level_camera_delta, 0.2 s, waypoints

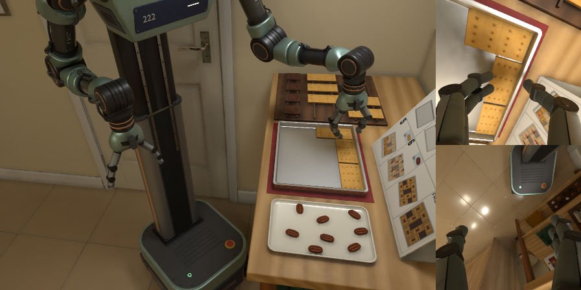R -268 631 699, 0 100 0, 77 0 64, 126, tips 0 -75 146, 12 74 147, -12 74 147. L 370 662 870, 9 100 0, 99 -9 8, 46, tips 0 32 145, 12 -31 146, -12 -31 146. Base. Camera 728, -4 62 78, 100 6 0

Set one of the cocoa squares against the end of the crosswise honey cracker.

R500500500500500500500t500500500i500500500m500500500 L519500541498465510501t500501500i500499500m500500500 B501500500
